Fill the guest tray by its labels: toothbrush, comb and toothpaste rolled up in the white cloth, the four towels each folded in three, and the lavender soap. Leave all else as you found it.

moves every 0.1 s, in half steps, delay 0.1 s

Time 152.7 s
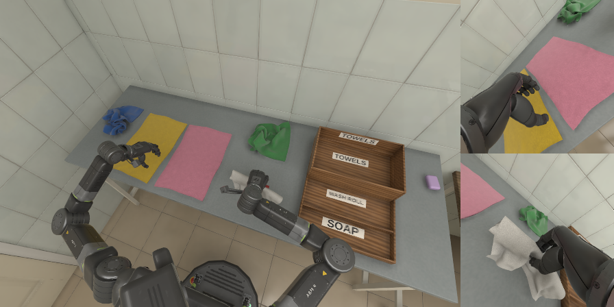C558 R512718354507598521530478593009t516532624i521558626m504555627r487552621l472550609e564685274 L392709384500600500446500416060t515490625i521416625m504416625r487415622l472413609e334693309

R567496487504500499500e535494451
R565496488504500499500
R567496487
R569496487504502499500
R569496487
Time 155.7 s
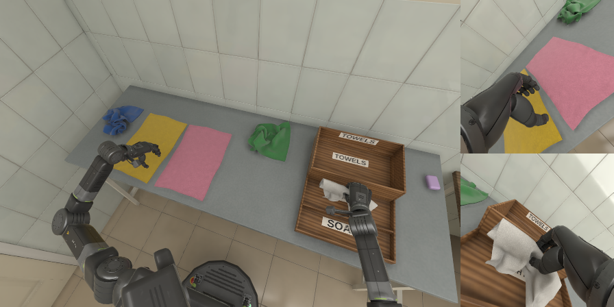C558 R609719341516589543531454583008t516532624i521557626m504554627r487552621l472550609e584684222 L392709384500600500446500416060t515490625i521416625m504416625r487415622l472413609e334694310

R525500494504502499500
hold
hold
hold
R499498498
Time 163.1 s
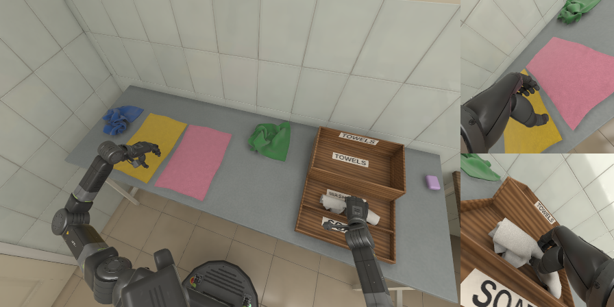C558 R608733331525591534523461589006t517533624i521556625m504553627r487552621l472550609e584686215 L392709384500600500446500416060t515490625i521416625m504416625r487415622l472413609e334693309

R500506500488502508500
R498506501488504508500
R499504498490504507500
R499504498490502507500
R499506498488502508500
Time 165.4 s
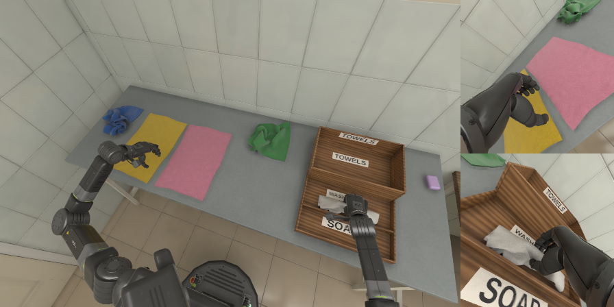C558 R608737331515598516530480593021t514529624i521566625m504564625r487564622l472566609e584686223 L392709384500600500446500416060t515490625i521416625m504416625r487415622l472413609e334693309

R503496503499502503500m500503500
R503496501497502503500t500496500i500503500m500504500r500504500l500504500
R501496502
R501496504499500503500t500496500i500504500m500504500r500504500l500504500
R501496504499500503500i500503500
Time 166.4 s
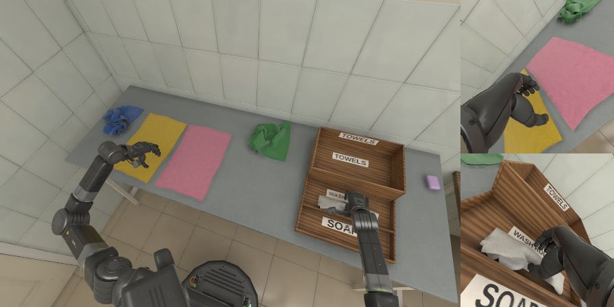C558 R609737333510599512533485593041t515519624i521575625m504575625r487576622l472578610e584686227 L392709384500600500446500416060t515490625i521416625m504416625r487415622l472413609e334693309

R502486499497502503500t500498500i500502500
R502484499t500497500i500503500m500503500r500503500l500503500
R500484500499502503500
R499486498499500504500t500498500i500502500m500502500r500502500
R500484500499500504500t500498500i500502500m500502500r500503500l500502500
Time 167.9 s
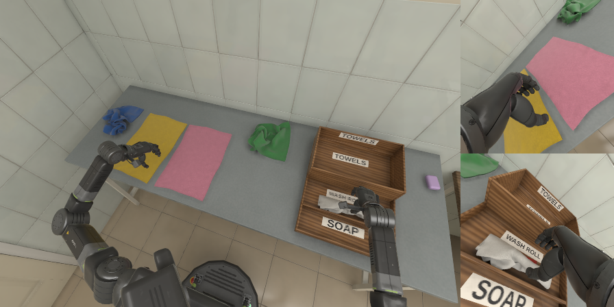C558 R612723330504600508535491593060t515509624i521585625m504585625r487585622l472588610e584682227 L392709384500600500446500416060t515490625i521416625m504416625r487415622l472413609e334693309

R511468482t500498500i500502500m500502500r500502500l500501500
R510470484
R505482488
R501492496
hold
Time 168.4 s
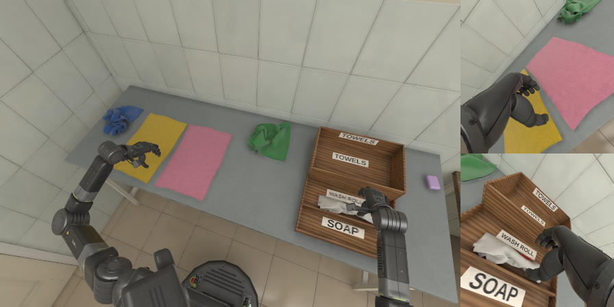C558 R614717326504600508535491593064t515507624i521587625m504587625r487587622l473589609e584681225 L392709384500600500446500416060t515490625i521416625m504416625r487415622l472413609e334693309

hold
Ri500501500
Rt516509501i500510499m500504501r500501500
Rt542529495i502527493m500519501r500510500l499503499
Rt554554479i504544482m500546492r498531495l496510496
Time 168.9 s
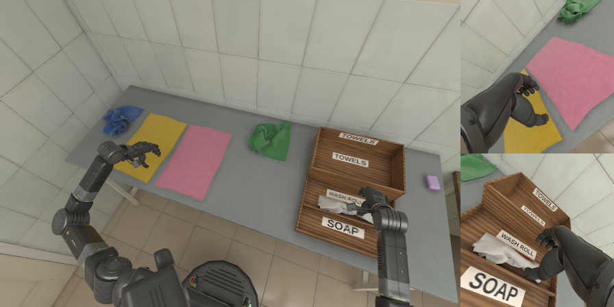C558 R614717327503600508535491593065t523511625i521592625m504589626r487588622l473589609e584681225 L392709384500600500446500416060t515490625i521416625m504416625r487415622l472413609e334693309

Rt539571461i505542477m500554483r497541488l491522488
Rt500573453i503529480m501541481r496544478l489528481
Rt484549466m501518488r497528481l491527478
Rt484522485m500509491r499510492l495514488
Rt495501500i497491509m500497502r500498501l498506494
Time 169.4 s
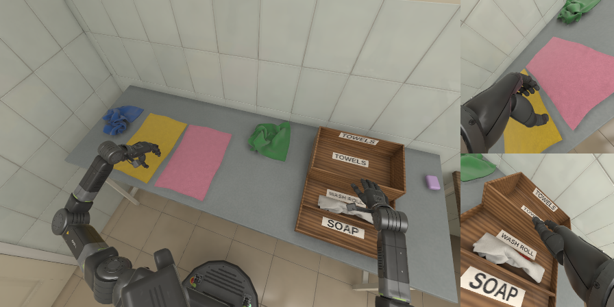C558 R614717327503600508535491593028t561601575i526641600m504647608r483642601l462618592e584681225 L392709384500600500446500416060t515490625i521416625m504416625r487415622l472413609e334693309

Rt498486510i491462525m499461518r501477515l499497503
Rt490471514i490429528m500412506r504427512l505460516
Rt478459509i494421515m502405470r506406477l514426500
R499498498t468457498i499446503m503436450r506427451l516427468
Rt475468493i502474497r503470453l506458456
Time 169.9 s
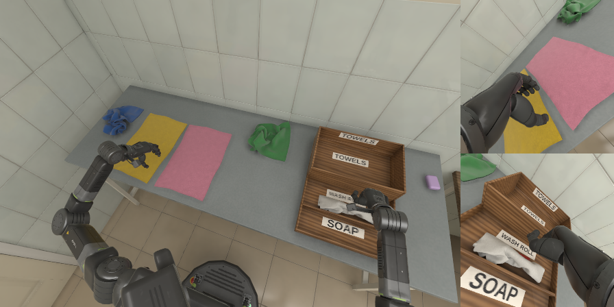C558 R614717327504600508535491593000t537563587i516559627m506547590r489544589l473549591e584681225 L392709384500600500446500416060t515490625i521416625m504416625r487415622l472413609e334693309

Rt486483495i501492498l504490471
Rt495495497i500497499r500499494l504500490
R500500500t498498499i500496499m500500499r500500498l501500496
R509510508494500502500t498498499i500498499
R518522517489502505500
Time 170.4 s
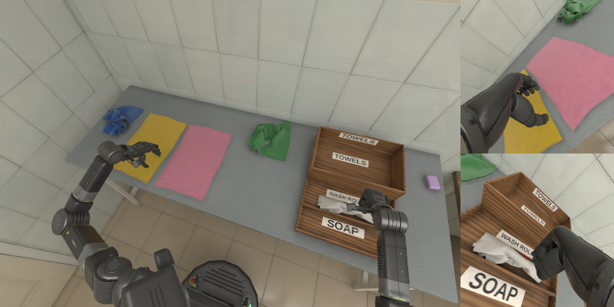C558 R615718327503600506535493593000t522545581i517549625m506543575r490540567l477538560e584681227 L392709384500600500446500416060t515490625i521416625m504416625r487415622l472413609e334693309

R522530523485502507500t499499499i500499500e494498556
R524530522485500505500i500499500
R523528520487500504500i500498500
R523528520487500504500i500499500
R523528520487500504500
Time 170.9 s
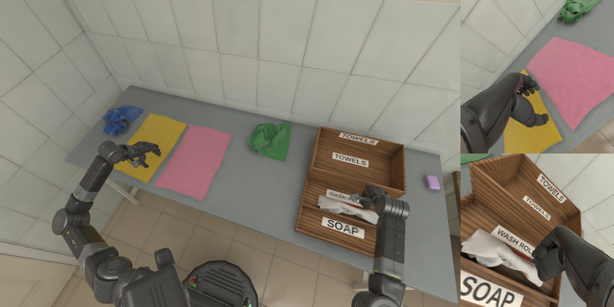C558 R621727333497600493536507593000t521544581i517547624m506543575r490540567l477538559e581682243 L392709384500600500446500416060t515490625i521416625m504416625r487415622l472413609e334694310

R521526521487500504500
R510516512
hold
hold
hold
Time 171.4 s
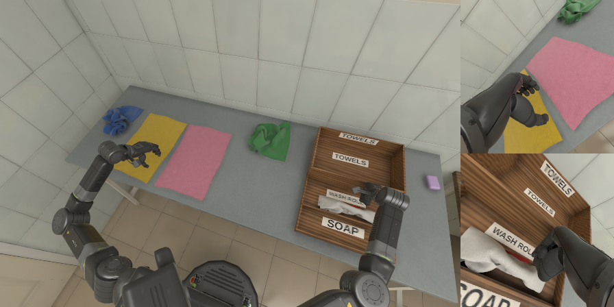C558 R623730335495599487535514592000t521544580i517547624m506543575r490540567l477538559e578682252 L392709384500600500446500416060t515490625i521416625m504416625r487415622l472413609e334694309

R501498497
hold
R498504501
R498512501
R497520499
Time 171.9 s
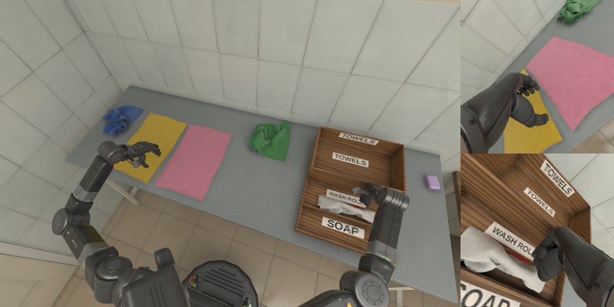C558 R623732335495599487536514592000t521544580i517547624m506543575r490540567l477538559e578683252 L392709384500600500446500416060t515490625i521416625m504416625r487415622l472413609e334694309

R498522501
R498522501
R498522501
R497522499
R498522501
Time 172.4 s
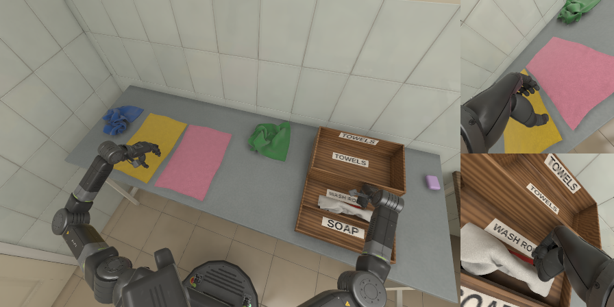C558 R623738336495599487536514592000t521544580i517547624m506543575r490540567l477538559e578686253 L392709384500600500446500416060t515490625i521416625m504416625r487415622l472413609e334694309

R500518500
R499510498
R499504498
R499504498
R499504498
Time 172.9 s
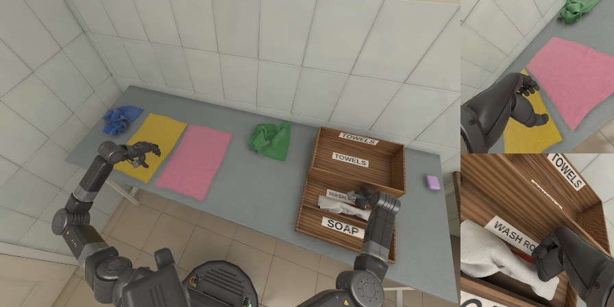C558 R623742336495599487536514592000t521544580i517547624m506543575r490540567l477538559e577687253 L392709384500600500446500416060t515490625i521416625m504416625r487415622l472413609e334694309

R499504498
R499502498
hold
hold
Ri500502501
hold
R499500496
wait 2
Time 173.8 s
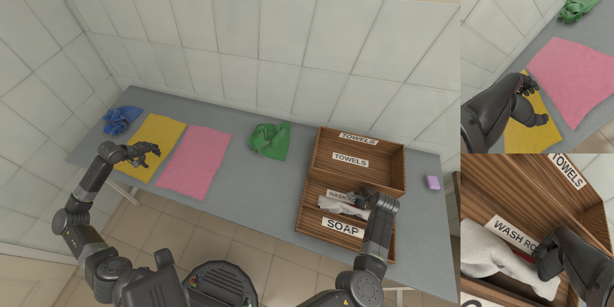C558 R623743336495599487536513592000t521544580i518548624m506543575r490540567l477538559e577688253 L392709384500600500446500416060t515490625i521416625m504416625r487415622l472413609e334694309

hold
R499502496497500503500i499501500
R498502494495500504500
R498502492494500502500
R497502490492500502500
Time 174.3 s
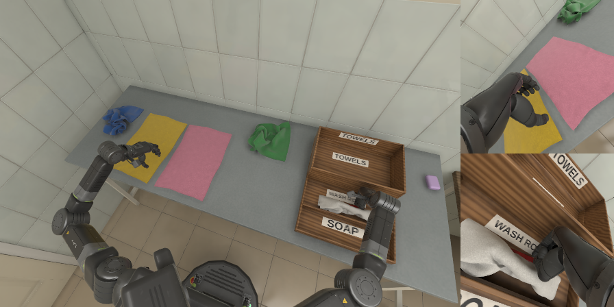C558 R623743335494599485535516592000t521544580i517548624m506543575r490540567l477538559e577687255 L392709384500600500446500416060t515490625i521416625m504416625r487415622l472413609e334694310

R497502490492500502500i500499500
R498502492494500502500
R497502490494500502500
R497502490492500502500i500501500
R498500492492500502500
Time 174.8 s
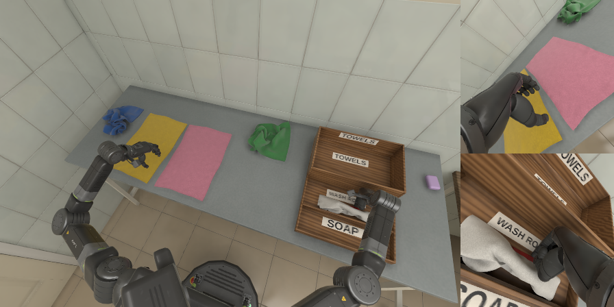C558 R622743334492598480535521591000t521544580i517547624m506543575r490540567l477538559e576687256 L392709384500600500446500416060t515490625i521416625m504416625r487415622l472413609e334694309

R498500492494500502500
R498500492494500502500
R498498492494500502500i499503501
R496498495496500501500
hold
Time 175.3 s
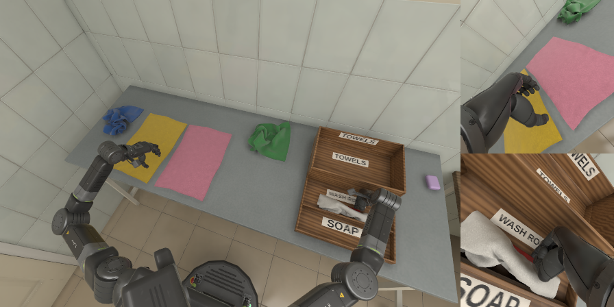C558 R622743332490596475535527590000t521544580i517547624m506543575r490540567l477538559e575686259 L392709384500600500446500416060t515490625i521416625m504416625r487415622l472413609e334694309

R499500498i499503501
Ri499503501
R499500498
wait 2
R499500496498500501500i499504501
R498500494
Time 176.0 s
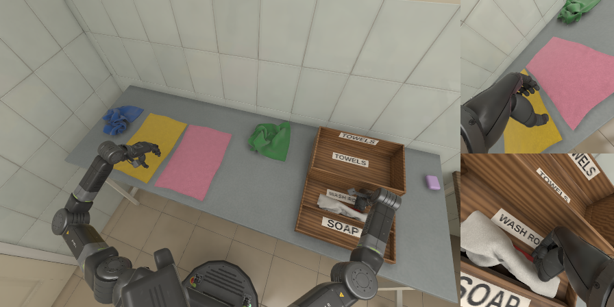C558 R622743332490596474535527590000t521544580i517547624m506543575r490540567l477538559e575686259 L392709384500600500446500416060t515490625i521416625m504416625r487415622l472413609e334694309

R498502494498500501500
R498502492496500501500
R498500492
R498500492496500501500i499504501
R498500492
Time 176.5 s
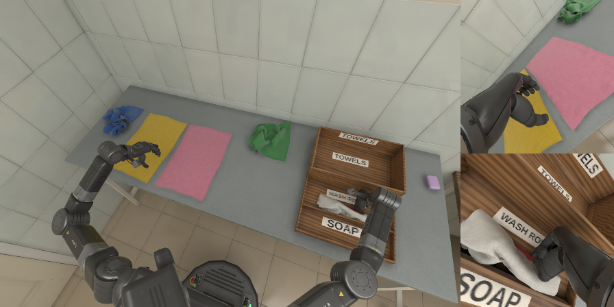C558 R621743331489595471535531589000t521544580i517548624m506543575r490540567l477538559e575685260 L392709384500600500446500416060t515490625i521416625m504416625r487415622l472413609e334694309

R498500492496500501500
R498502492i499505501
R498500492499500503500
R498500492497500503500
R498502494
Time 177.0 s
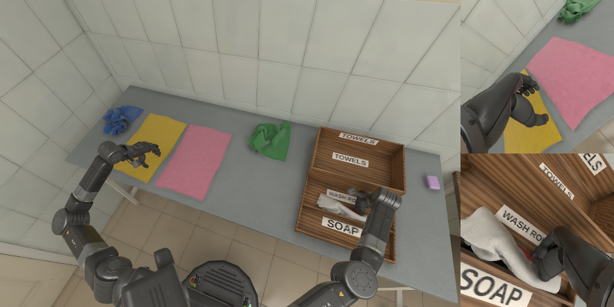C558 R621743329488594470534533588000t521544580i517548624m506543575r490540567l477538559e575685260 L392709384500600500446500416060t515490625i521416625m504416625r487415622l472413609e334694309

Ri499506502
R499500496
hold
Ri499504501
Ri499503501
R499500498i499502501
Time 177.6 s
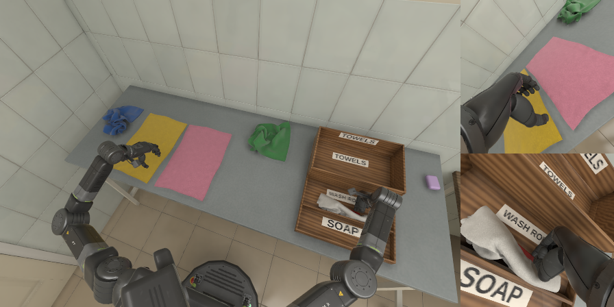C558 R620742329487594469534534588000t521544580i517549625m506543575r490540567l477538559e574685260 L392709384500600500446500416060t515490625i521416625m504416625r487415622l472413609e334694310

R500496500
R501492502
R501488504
R503486501i500499500
R501488502
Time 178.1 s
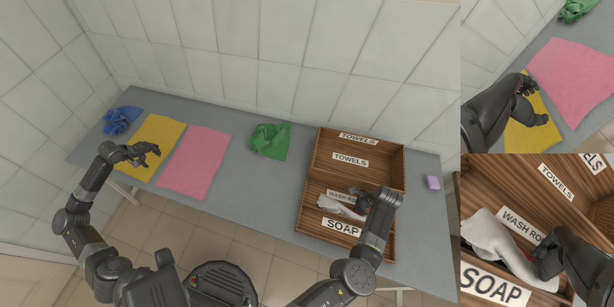C558 R621741330487594468534534588000t521544580i517550625m506543575r490540567l477538559e574685261 L392709384500600500446500416060t515490625i521416625m504416625r487415622l472413609e334694309

R500492500i500499500
Ri500499500
R499496498
hold
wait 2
R497500490
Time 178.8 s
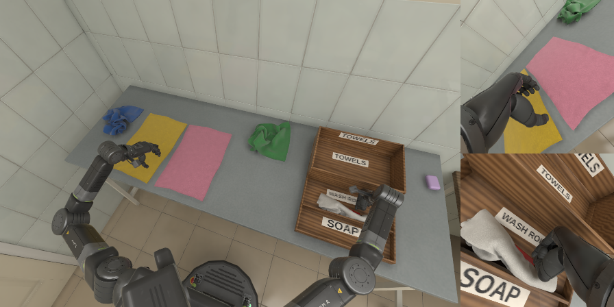C558 R621740330487594468534534588000t521544580i517548625m506543575r490540567l477538559e573684262 L392709384500600500446500416060t515490625i521416625m504416625r487415622l472413609e334693309

R497502484
R496502480
R494502481
R496502487
R498504494
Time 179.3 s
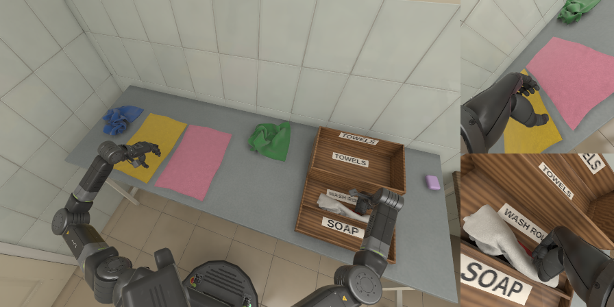C558 R620741327488594468534534588000t521544580i517548625m506543575r490540567l477538559e577685255 L392709384500600500446500416060t515490625i521416625m504416625r487415622l472413609e334693309

R500506500
R500506500
hold
Ri500501500
hold
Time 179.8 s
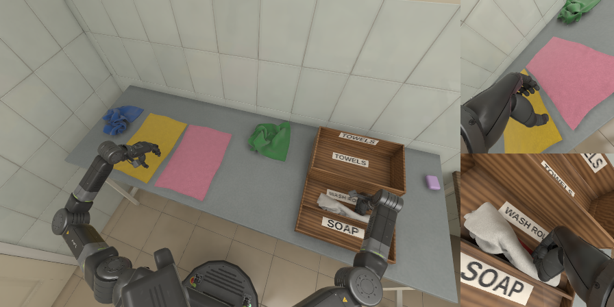C558 R620742327488594469534534588000t521544580i517546624m506543575r490540567l477538559e576685256 L392709384500600500446500416060t515490625i521416625m504416625r487415622l472413609e334694309

Ri500501500
hold
R499500498
R501498502502500499500i499503501
R504498505505500496500e503492495
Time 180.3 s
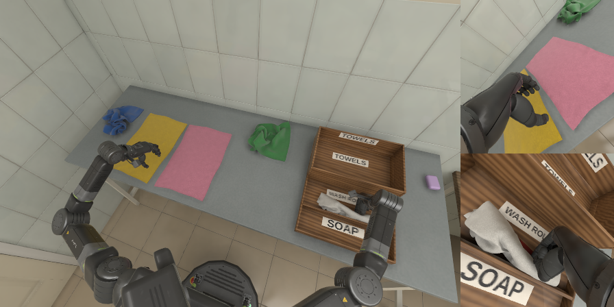C558 R620742327487594469534534588000t521544580i518545623m506543575r490540567l477538559e576686256 L392709384500600500446500416060t515490625i521416625m504416625r487415622l472413609e334694309

R504498505507500496500i499504502e504496492
R504498505506500498500e501498496
R504500505506500498500e501504497
R504500507506500498500
R504498507508500498500i499505501
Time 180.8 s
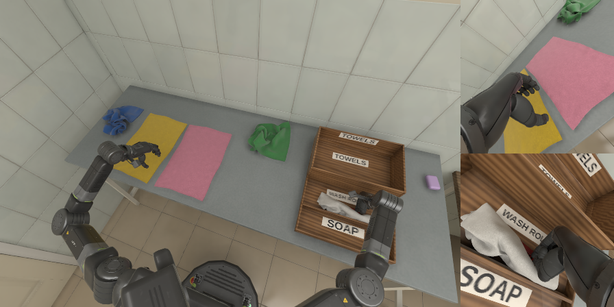C558 R621742329490596473535528589000t521544580i518546624m506543575r490540567l477538559e577685255 L392709384500600500446500416060t515490625i521416625m504416625r487415622l472413609e334694310

R502500506508500498500i499506501
R504500505506500498500
R504498505506500498500
R504498505506500498500
R504498505507500496500i499506502
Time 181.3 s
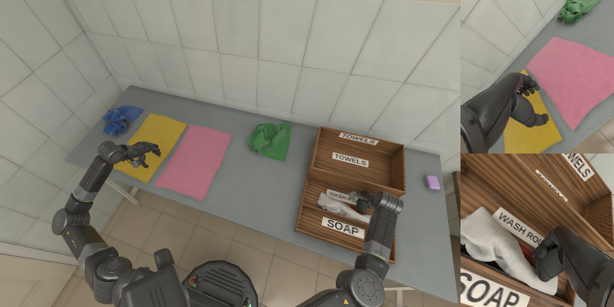C558 R622742331491597478535523591000t521544580i518546624m506543575r490540567l477538559e577686254 L392709384500600500446500416060t515490625i521416625m504416625r487415622l472413609e334694310

R504498507507500496500i499507502
R504498505506500498500i499504501
R504496505506500498500i500499500
R502496506506500498500
R502498506508500498500i500499500
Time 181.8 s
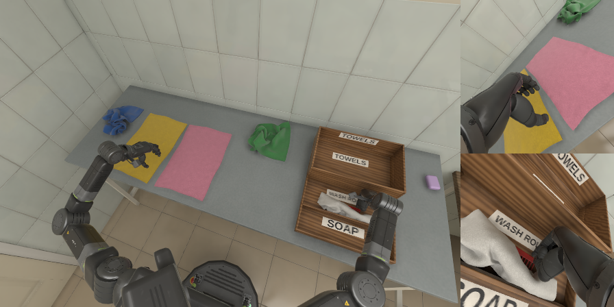C558 R624742333494599484536517592000t521544580i517549625m506543575r490540567l477538559e578687253 L392709384500600500446500416060t515490625i521416625m504416625r487415622l472413609e334694309

R502498506
hold
hold
hold
R499494496
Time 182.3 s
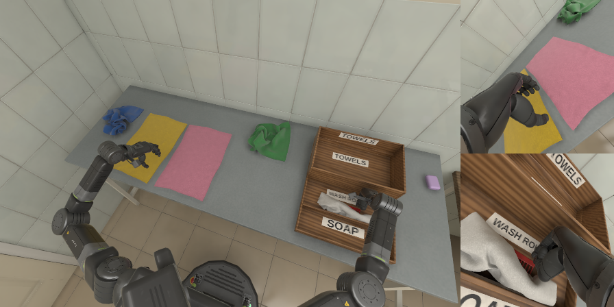C558 R624742334495599487536514592000t521544580i517547624m506543575r490540567l477538559e578687252 L392709384500600500446500416060t515490625i521416625m504416625r487415622l472413609e334694309

R498490494
R498486494
R496488495
R496492493498500501500
R495496489494500502500
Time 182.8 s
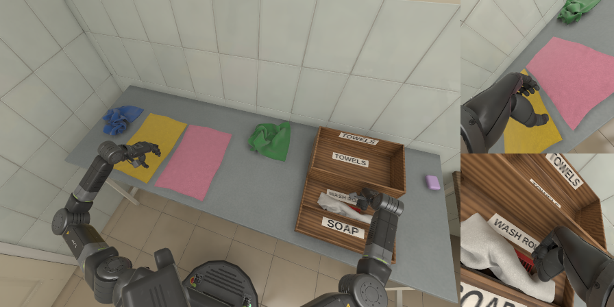C558 R623740333494599486536515592000t521544580i517547624m506543575r490540567l477538559e578686251 L392709384500600500446500416060t515490625i521416625m504416625r487415622l472413609e334694309

R494498487490500503500
R493498485490500503500
R493498485490500503500
R494500487493500504500
R496502493
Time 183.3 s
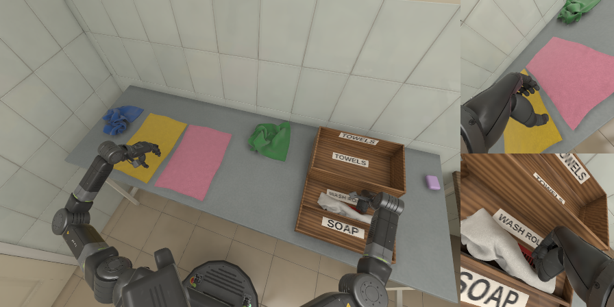C558 R622740330492597479535523591000t521544580i517547624m506543575r490540567l477538559e578685252 L392709384500600500446500416060t515490625i521416625m504416625r487415622l472413609e334694309

R498504494498500501500
R499506496
R499506498
R500506500
R500504500
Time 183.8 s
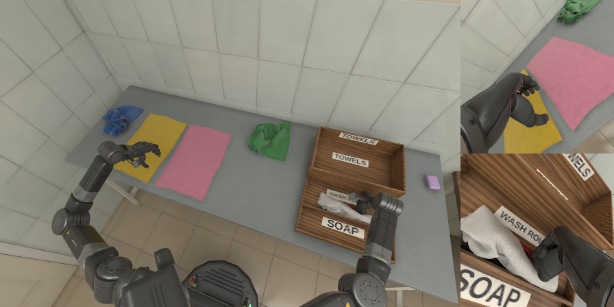C558 R622742330491597478535524590000t521544580i518546624m506543575r490540567l477538559e578686252 L392709384500600500446500416060t515490625i521416625m504416625r487415622l472413609e334694309

hold
hold
R500502500i499503501
R501502502502498499500
R503502503504500499500i499504501
R503502503504500499500i499506502
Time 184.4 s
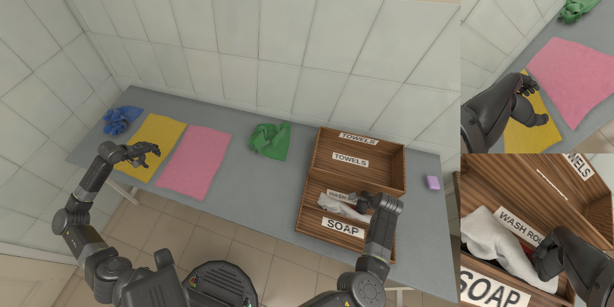C558 R622742330492597479535523591000t521544580i518544623m506543575r490540567l477538559e578686252 L392709384500600500446500416060t515490625i521416625m504416625r487415622l472413609e334694310

R503502503503500497500
R503502503503500497500i499505502
R505502503504500499500i499507502
R505504503504500499500
R504502505506500498500i499506502
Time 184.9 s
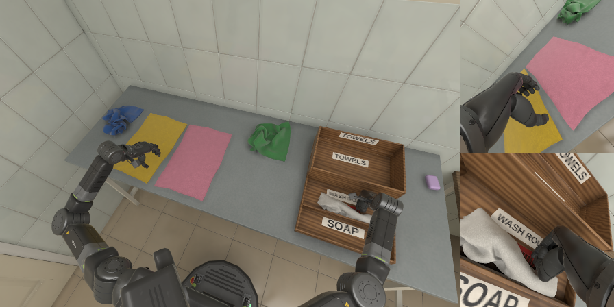C558 R623742332493598482536519591000t521544580i518545623m506543575r490540567l477538559e578687252 L392709384500600500446500416060t515490625i521416625m504416625r487415622l472413609e334694310

R504502505
R505504503504500499500i499506502
R503504503503500497500
R503504503503500497500
R505504503504500499500
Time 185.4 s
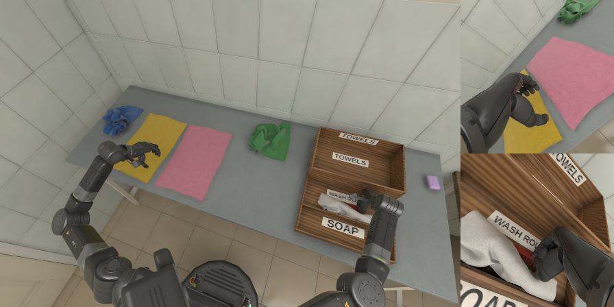C558 R624742333495599486536515592000t521544580i518545623m506543575r490540567l477538559e578687252 L392709384500600500446500416060t515490625i521416625m504416625r487415622l472413609e334694310

R506504500504500499500i499507503
R508504498
R508502498504500499500i499504501
R508500498
R508500498504500499500
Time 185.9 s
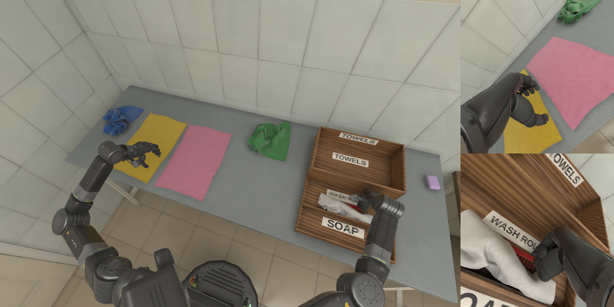C558 R625743334495599488536513592000t521544580i517549625m506543575r490540567l477538559e578688252 L392709384500600500446500416060t515490625i521416625m504416625r487415622l472413609e334694310

R508498498
R507498496503500497500i499505502
R507498496i499506502
R507498496504500499500i499505501
R508500498i499503501
